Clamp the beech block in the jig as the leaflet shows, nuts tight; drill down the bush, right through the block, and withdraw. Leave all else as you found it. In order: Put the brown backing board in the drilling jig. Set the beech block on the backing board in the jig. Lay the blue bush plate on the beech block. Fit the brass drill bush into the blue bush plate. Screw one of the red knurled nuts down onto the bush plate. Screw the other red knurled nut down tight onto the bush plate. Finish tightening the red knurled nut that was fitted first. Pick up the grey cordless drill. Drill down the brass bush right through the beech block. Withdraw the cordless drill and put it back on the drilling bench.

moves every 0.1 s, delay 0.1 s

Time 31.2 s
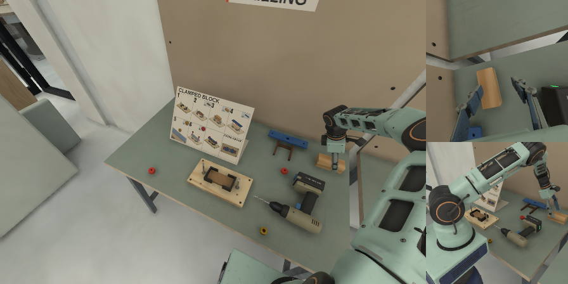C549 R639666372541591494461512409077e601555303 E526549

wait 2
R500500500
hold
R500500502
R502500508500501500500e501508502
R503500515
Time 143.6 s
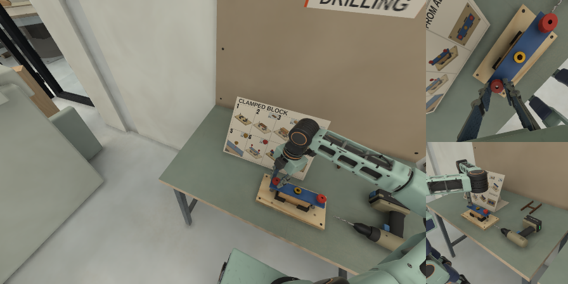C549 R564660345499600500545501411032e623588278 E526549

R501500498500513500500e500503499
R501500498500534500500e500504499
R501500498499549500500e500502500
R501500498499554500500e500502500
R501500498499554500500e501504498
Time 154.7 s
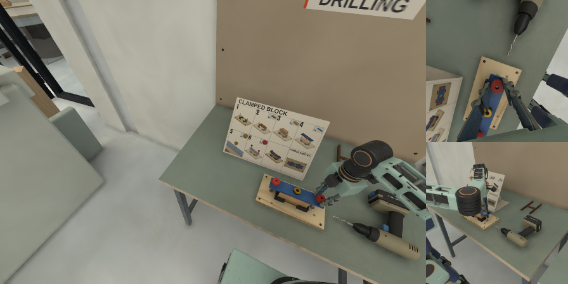C549 R604662326499600501515501401031e630593241 E526549

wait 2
R500500500500523500500e500505500
R500500500500546501500e500506499
R500500501500553501500e500505499
R500500501500553501500e499506501
R500500501500554501500e499507501
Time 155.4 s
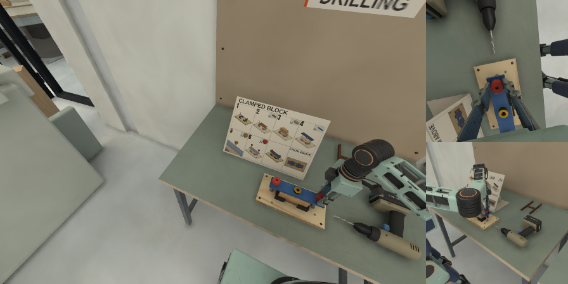C549 R604661326499600501453501412031e630594241 E526549

R500500501500553501500e499506502
R500500501500554501500e499506502
R500500501500554501500e499506501
R500500501500554501500e501494499
R500500500500553501500
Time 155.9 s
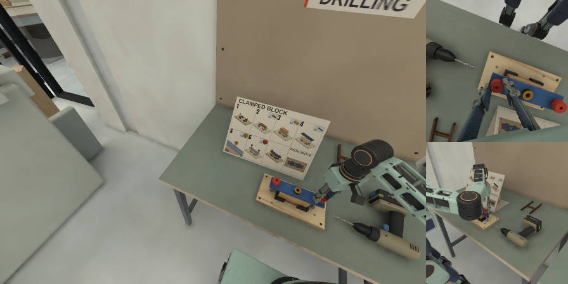C549 R604661326499600501400499494030e630597241 E526549

R500500500499553501500
R500500500500554501500e500500500
R500500500500554501500e499507500
R500500500500550501500
R500500500500533501500
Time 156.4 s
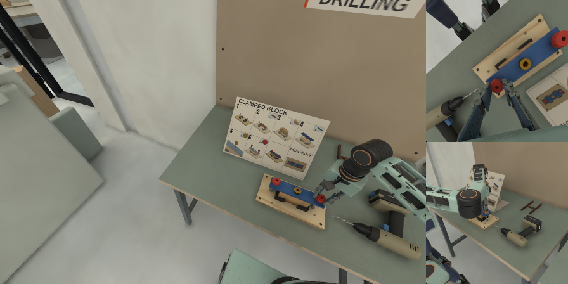C549 R604661326500600501441499580030e630596242 E526549

hold
hold
hold
R499500500500518501500e500504498
R499500500500532501500e499508500
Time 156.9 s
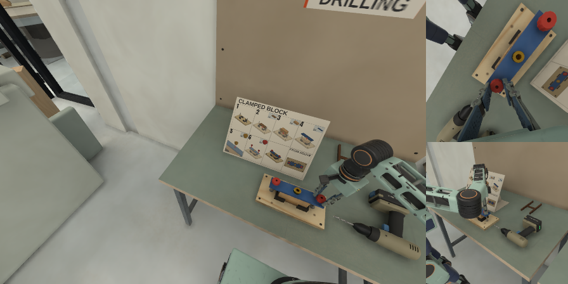C549 R604661326499600501460499591031e630595241 E526549

R500500501500523500500
R501500501501508500500
R500500500501502500500
hold
R500500500500503500500
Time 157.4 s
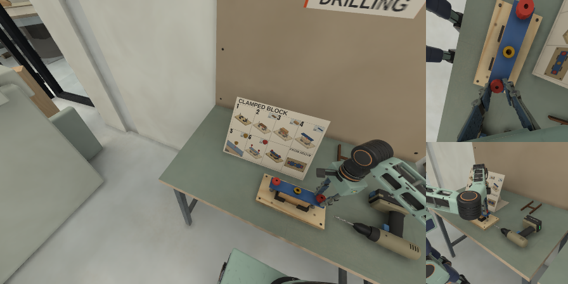C549 R604661326499600501486499599031e630597241 E526549

R500500501500517500500
R500500501500529501500e500503499
R500500500500522501500
R500499501500508500500
hold
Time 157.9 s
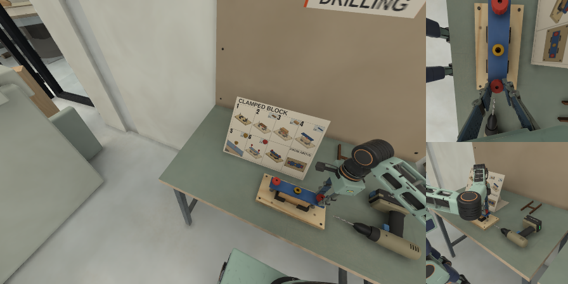C549 R604661326499600501515500599030e630597241 E526549

hold
R500499501501517500500e501490499
R500499500500531500500
R500500501500523500500
R501500500501509500500
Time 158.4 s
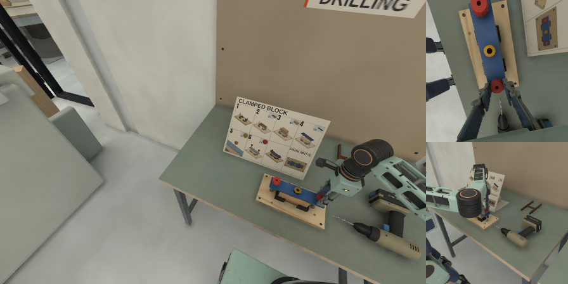C549 R604661326499600500541500591032e630594241 E526549

R501500500501503500500
hold
hold
R500500500500501500518
hold
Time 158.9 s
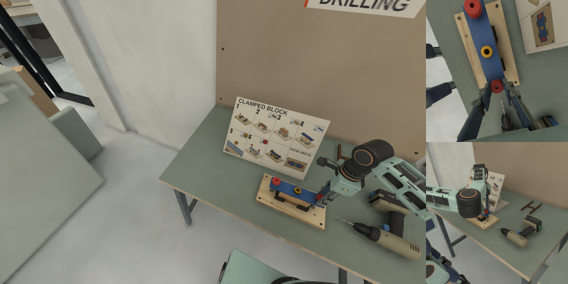C549 R604661326499600501544500590032e630594241 E526549

hold
hold
R500500500
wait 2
R500490500
R500478500
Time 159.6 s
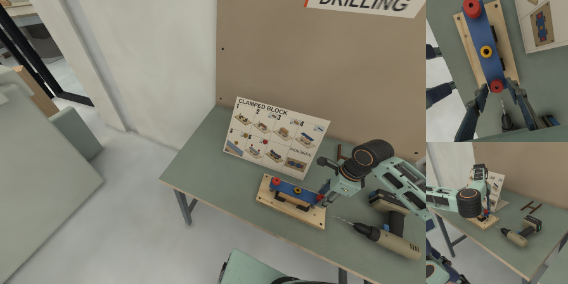C549 R604660326499600501545500589050e630594241 E526549

R500466500
R499461500e501480503
R500468500e501484503
R500481500e500483500
R500492500e500487499
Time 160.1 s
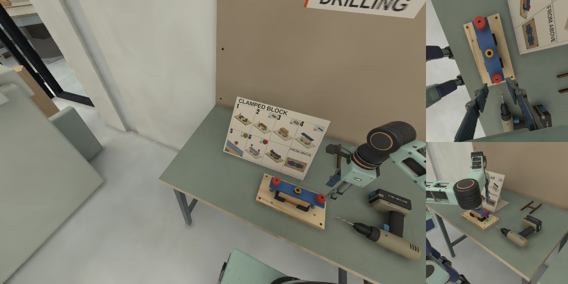C549 R604643326499600501545499589050e631585242 E526549

hold
hold
hold
B499500500
B491501500
B477503500
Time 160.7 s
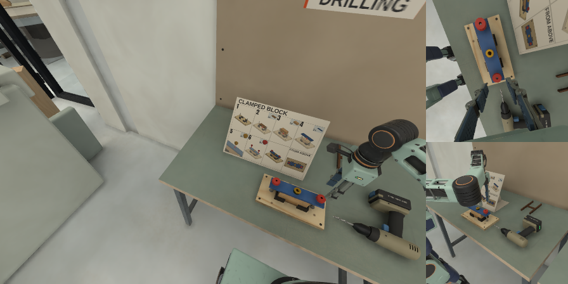C549 R604643326499600501545500589050e631582242 E526549

B462506500
B451508501
B447508501
B450508501
B459507500
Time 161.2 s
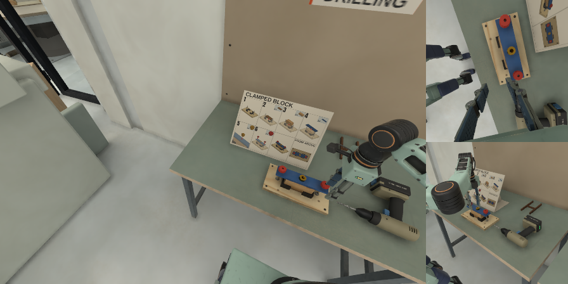C549 R604642326499600501545500589050e631582242 E526549

B472504500
B489501500
hold
hold
hold
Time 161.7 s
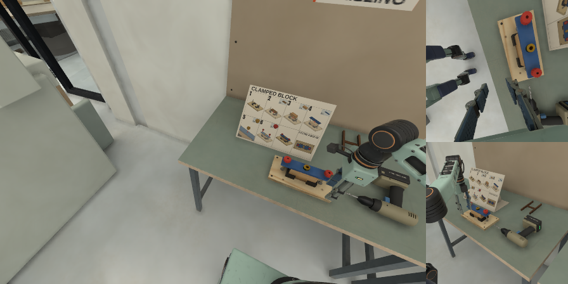C549 R604643326499600501545499589050e631582242 E526549

hold
hold
E499500
E485499
E457498
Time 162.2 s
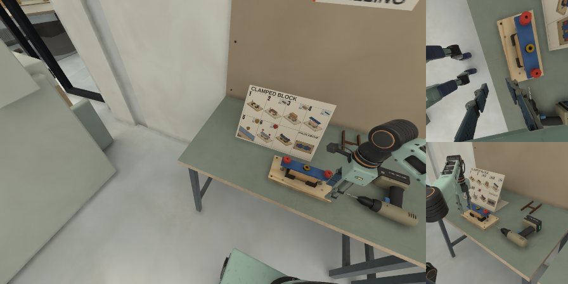C549 R604643326499600501545500590050e631582242 E525549

E423496
E394494
E377493
E376493
E392494
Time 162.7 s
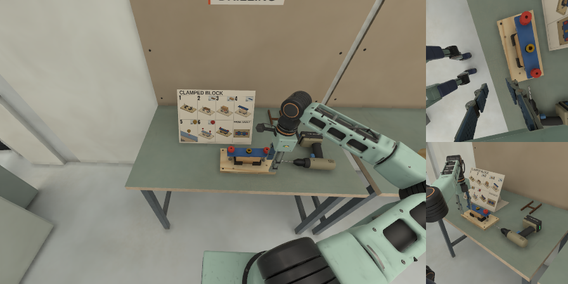C547 R548643364498600500498500600050e611583302 E498547

E423495
hold
hold
hold
hold
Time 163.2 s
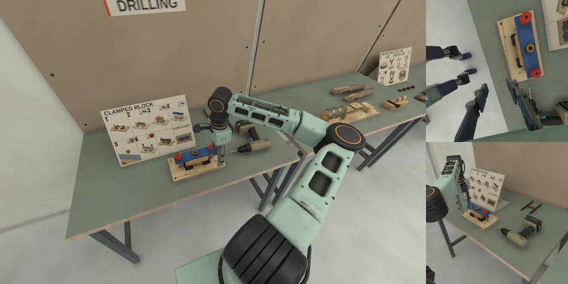C546 R502643373498600500466500594050e582583335 E479546

hold
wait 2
Re500488499
Re499467497
R500500499e497450494
Re495445491
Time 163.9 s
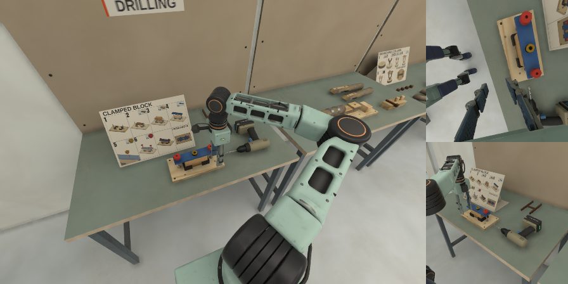C546 R501644373499600500465500594050e581577334 E479546

Re490448491
Re486450491
R500500500e482451490
R500500499e478454490
Re475457490
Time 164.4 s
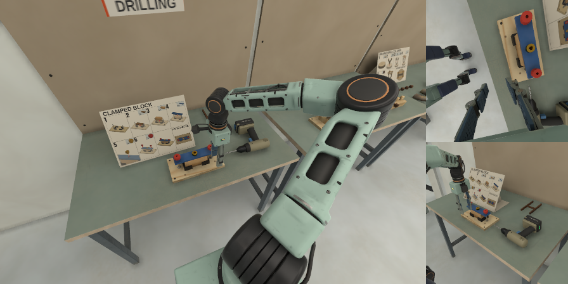C546 R501644373499600500465500594050e575548330 E479546

Re473460490
Re471464491
R500500500499500500500e469468491
Re469472491
R500499500e469475491
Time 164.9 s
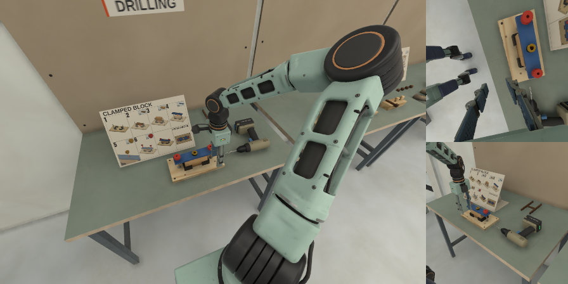C546 R501644373498600499465500594050e559526325 E479546

Re470477492
Re470480492
Re471484493
Re472486493
Re473488494
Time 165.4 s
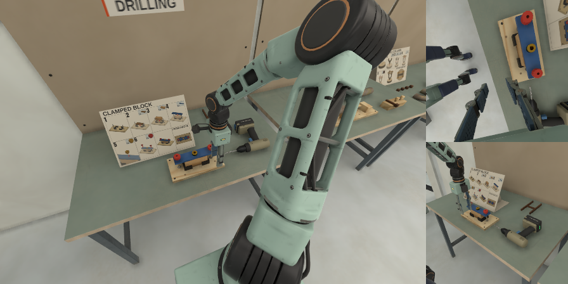C546 R501643373498600499465500594050e542515320 E479546

Re474490494
Re476492495
Re476493495
R500500500500500500500e479494496
Re487497497
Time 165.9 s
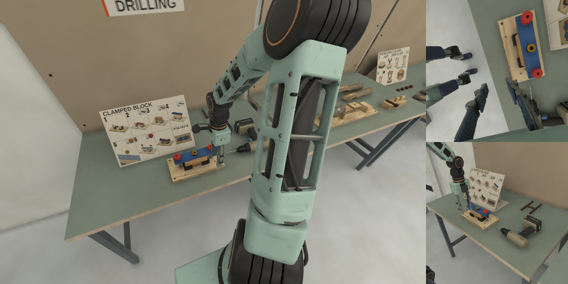C546 R501643373498600500465500594050e528510317 E479546

hold
hold
hold
R509500509502506500500
R519501520503512501500
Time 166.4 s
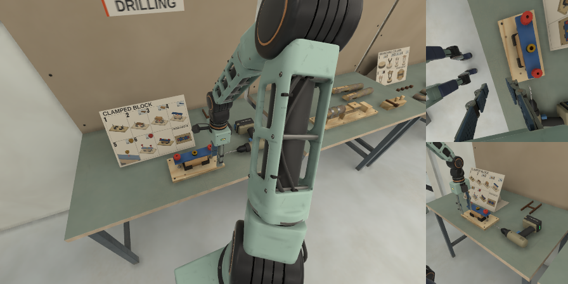C546 R502643373498600500466499594050e525509317 E479546

R529503530504520502500
R535504537505527502500
R535504537505530502500
R533504534505530502506
R530504532505530503500
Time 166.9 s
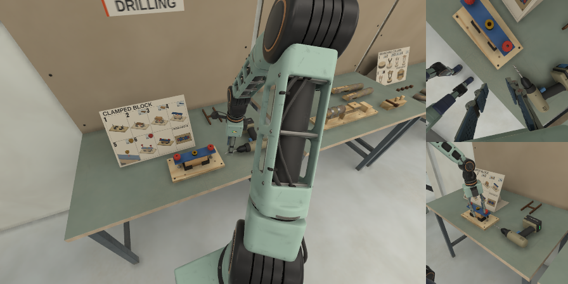C546 R519645391497600509511492599050e529513322 E479546

R529504531505530504511
R529504531505530505500e510510511
R529505531506530505510e511511512
R530505531505530506500
R529506531505530506510
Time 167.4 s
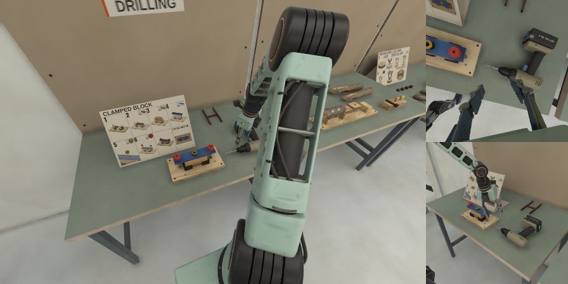C546 R535648408496598519565488575071e533519329 E479546

R531507532505529507500
R532509534505529508508
R534514536505528508500
R533519536504526507500
R526523528503517505500
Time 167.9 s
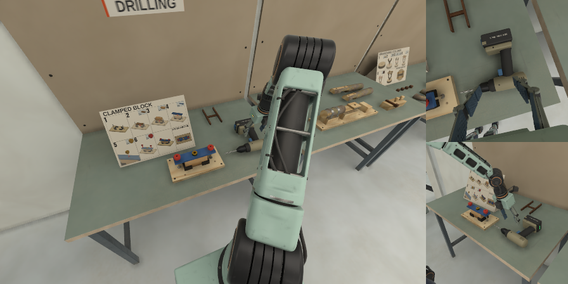C546 R553654427495596529596496529085e539531338 E479546

R518526519502508503500
R509523509e511520508
R502518503
R499510500501500499500
R500506500
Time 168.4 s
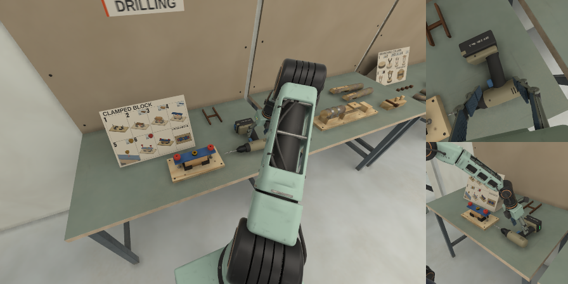C546 R560665434495595531599500517085e545544345 E479546

hold
R500501500
hold
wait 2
R499506501501500500497
R499512503501500500495
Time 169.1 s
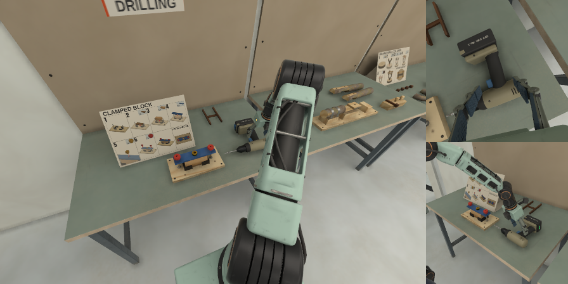C546 R560666434495595531599499517085e545545346 E479546

R499517504
R499518506
R499518506501500500500
R499516505
R499516504
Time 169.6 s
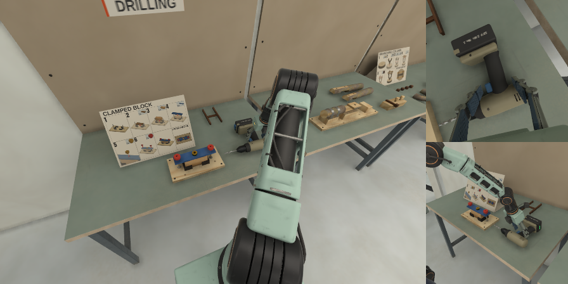C546 R559675437495594533599499517080e545551349 E479546

R499516504
R499511503500500500500
R500506501
R500503500
hold
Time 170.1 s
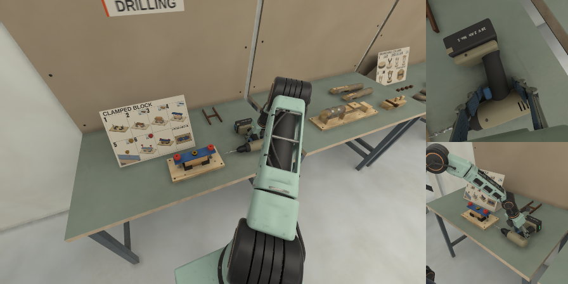C546 R559681439496594533598499517080e545557351 E479546

R500501499500500500460
R500501499500500500460
R500501499500500500460
R500501499500501501460
R502500500500501500461
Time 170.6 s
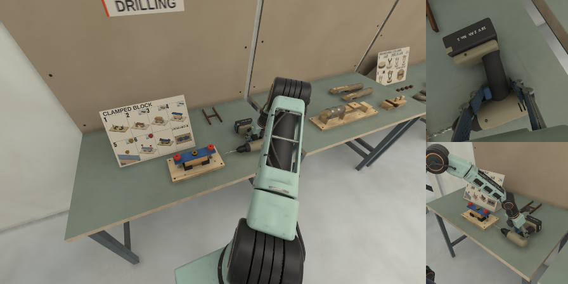C546 R558681439495594533598499518064e545557351 E479546

R500500500
hold
hold
hold
hold
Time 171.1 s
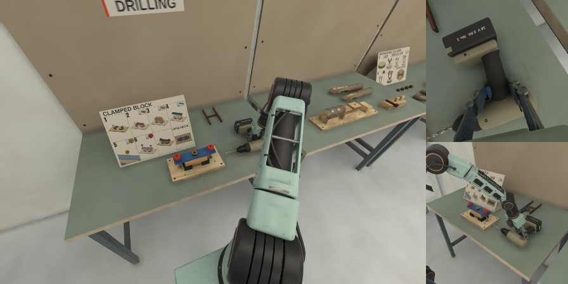C546 R559681439495594533598499517055e545557351 E479546

hold
hold
hold
hold
hold
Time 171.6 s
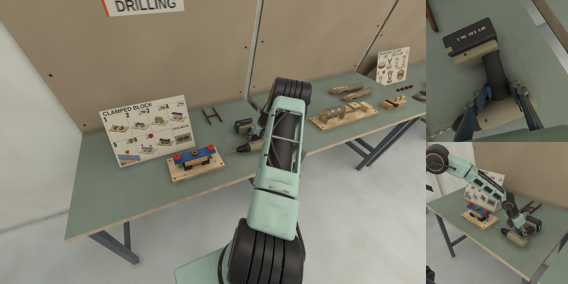C546 R559681439495594533598499518054e545557351 E479546

hold
hold
hold
R500495500
R500488500
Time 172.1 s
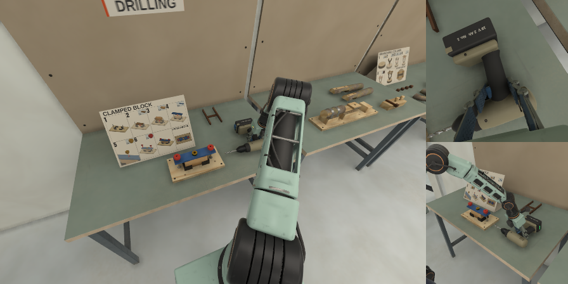C546 R559681439495594533598499518054e545557351 E479546

R500474501501500499500
R500459502504498498500
R499448500507497496500
R497443499510495494500e495455479
R491442498512493493500e495454474
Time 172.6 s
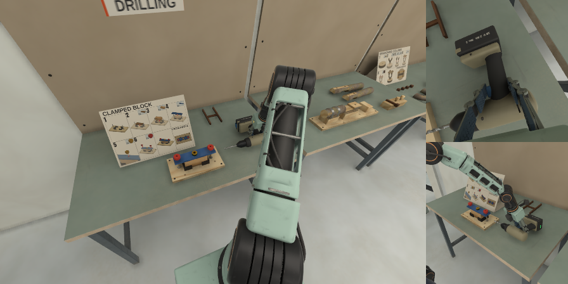C546 R558668438499593536598494519054e541546347 E479546

R489446496512494491500e489458474
R482449494512493490500e482461474
R478451493513493490500e476464474
R475456491513493490500
R474459491512493489500
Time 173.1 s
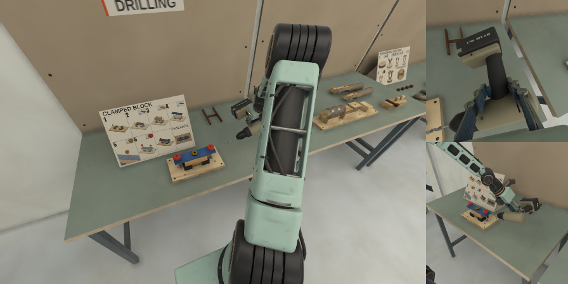C546 R551642436510582556591470528053e532523333 E479546

R470464490512493488500
R468466490513494487500
R467469488512495487500
R467470489512495487500
R467473489512496487500
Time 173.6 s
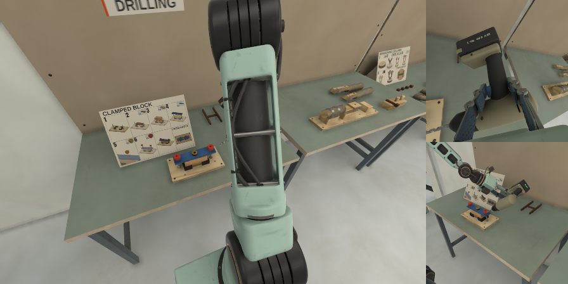C546 R535624430520564574576442529053e505513321 E479546

R467474488512496486500e461501481
R466475488512496486500e463503481
R465476488512497486500e462507482
R462477487512498485500e461511481
R460479487512498485500e462515482
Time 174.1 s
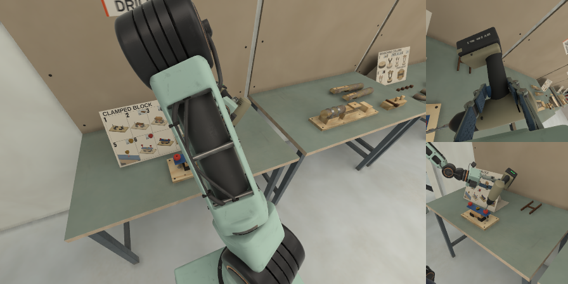C546 R516612423529540587555419520053e482514309 E479546

R458481486512498485500e461518481
R457483485512498485500e459522481
R456487484512499486500e460526482
R455491484511499487500
R455495485510499487500
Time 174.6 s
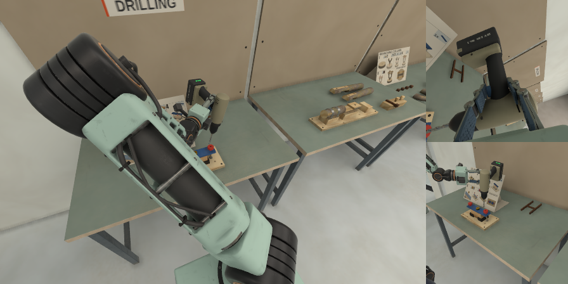C546 R493605415534513593528404503053e460524298 E479546

R457498485510500489500
R461502486508500492500
R467503488505499495500
R476502491503499498500
R484500494
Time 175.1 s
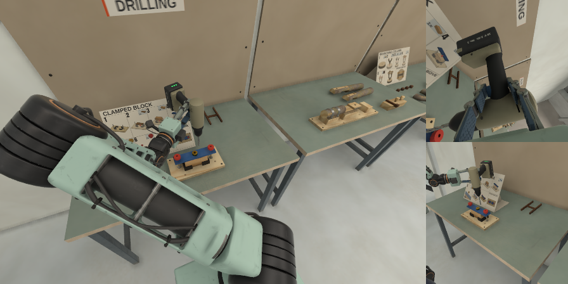C546 R470607407535496593510401492054e447537290 E479546

R491498496
R496497498503500500500
hold
R499497499
hold
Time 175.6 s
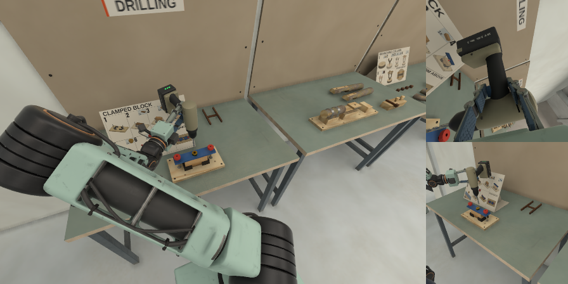C546 R465608405535495593509401491054e445539289 E479546

R500496499503500501500
hold
hold
hold
hold
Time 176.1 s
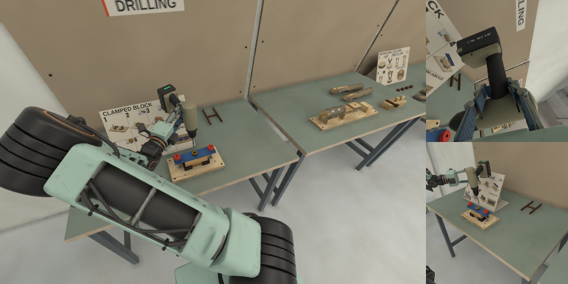C546 R465608405535494593509401490054e445539289 E479546

R501495499
hold
R501495498
hold
hold
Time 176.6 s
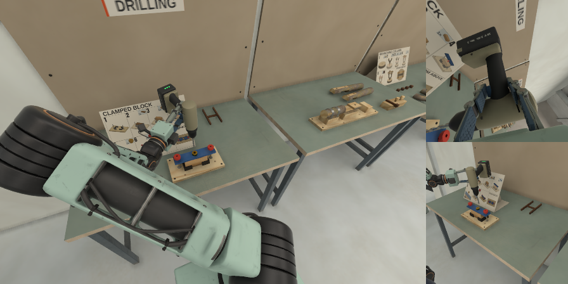C546 R465607405535494593509401490054e445539289 E479546

hold
hold
hold
hold
hold
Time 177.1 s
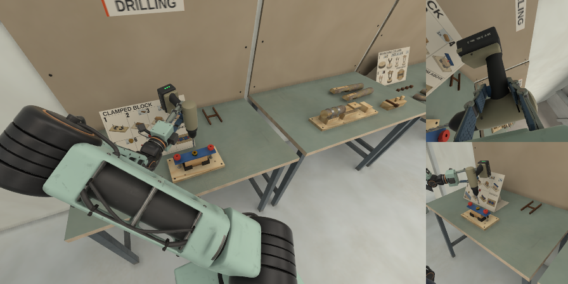C546 R465607405535494593509401490054e445539289 E479546

hold
hold
hold
hold
hold
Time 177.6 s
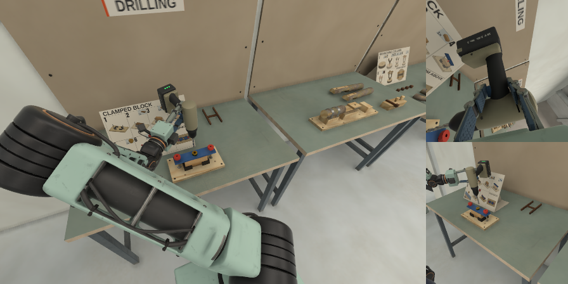C546 R465607405535494593509401490054e445539289 E479546

hold
hold
hold
hold
hold
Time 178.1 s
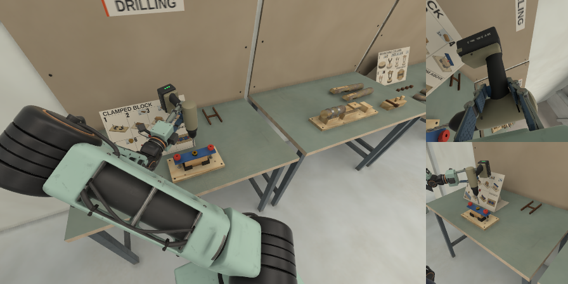C546 R465607405535494593509401490054e445539289 E479546

hold
hold
hold
R501500500501500501500
R502504500499500501500
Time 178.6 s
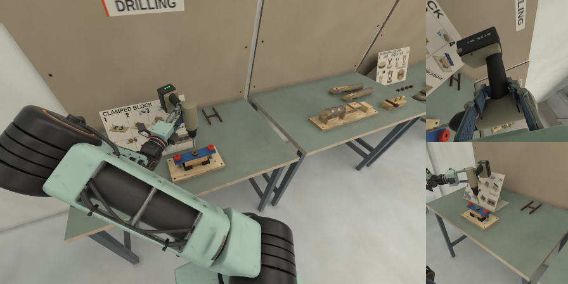C546 R465607405535494593509401490054e445539289 E479546

R503506500497500501500
R503505500497500501500
R502502500499500501500
R501499500
R500498500501500501500
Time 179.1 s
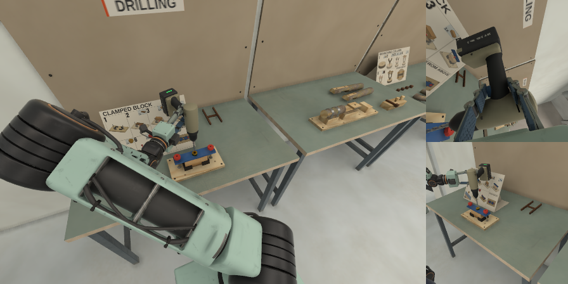C546 R466611405535501594510401497054e446538290 E479546

hold
hold
hold
hold
hold
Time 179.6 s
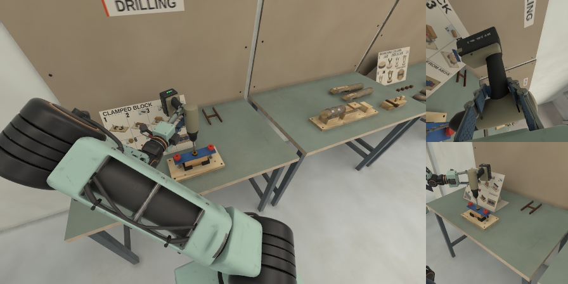C546 R466612405535502594510401498054e446537290 E479546

hold
hold
hold
hold
hold
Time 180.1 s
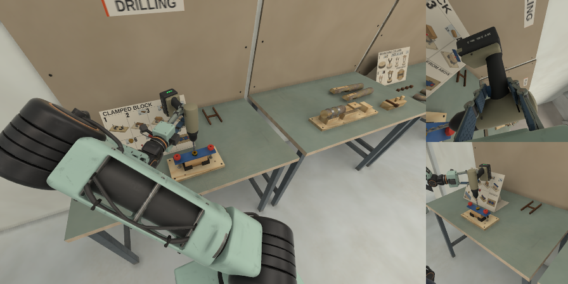C546 R466612405535502594510401498054e446537290 E479546

hold
hold
hold
hold
hold
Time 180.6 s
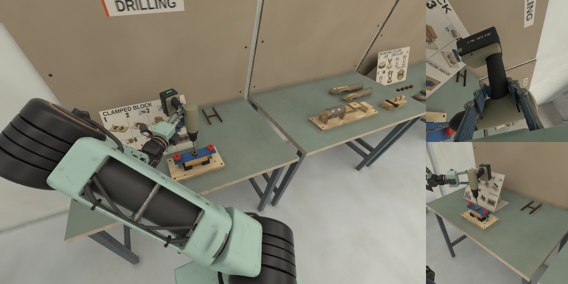C546 R466612405535502594510401498054e446537290 E479546

hold
R500498498501500499500
R499500497
R498502497
R499503499502500500500
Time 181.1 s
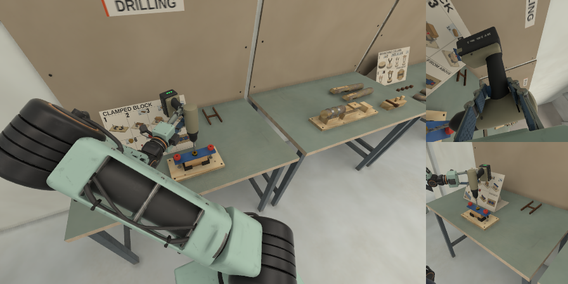C546 R465612405535502594509400499054e446538290 E479546

R500503499e495508499
R501503499e496506499
R500503499e496506500
R501503499502500500500e496506500
R501503499e497505500
